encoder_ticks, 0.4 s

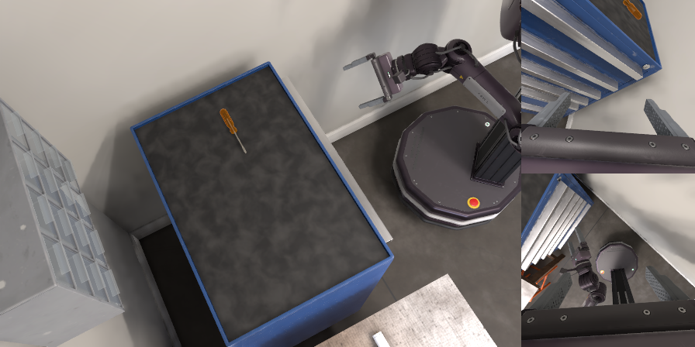R joints 152 -14 -121 65 -84 73 154, 438 73 1329, 0 0 -100, 0 -100 0, 110. L joints -21 16 -32 126 61 -37 -146, 452 230 959, 81 30 -50, 57 -57 59, 110. Torso joints 802. Camera 357 1026 2159, 21 -35 -91, -94 -31 -10
3773,1891,666,2790,1090,2874,3799,110,1810,2234,1686,3487,2738,1624,383,110,802

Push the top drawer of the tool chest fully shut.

done
